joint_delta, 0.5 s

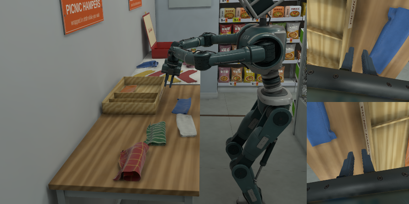R joints 83 30 -86 85 73 -82 -35, 563 -133 137, 23 1 -97, 97 1 23, 20. L joints 83 11 -86 73 71 -84 -27, 562 13 135, 23 0 -97, -97 0 -23, 20. Torso joints 418. Base. Camera 361 1897 706, 15 -93 -34, -99 -14 -4

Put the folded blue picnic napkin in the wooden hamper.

R451435486516510478579500 L444612497613523494501500 B500500500
